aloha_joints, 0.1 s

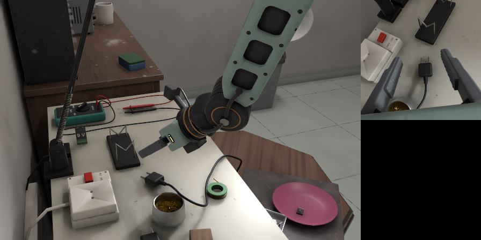R joints 2 60 -13 98 163 28 23, 740 -133 98, 74 -10 -66, -14 -99 -1, 60. Torso joints 189. Camera 394 435 533, 39 -78 -49, -89 -45 0
[0.033, 1.044, -0.223, 1.716, 2.848, 0.481, 0.408, 0.75, 0.189]

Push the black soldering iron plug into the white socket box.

[-0.073, 1.082, -0.342, 1.683, 2.854, 0.432, 0.563, 0.75, 0.188]
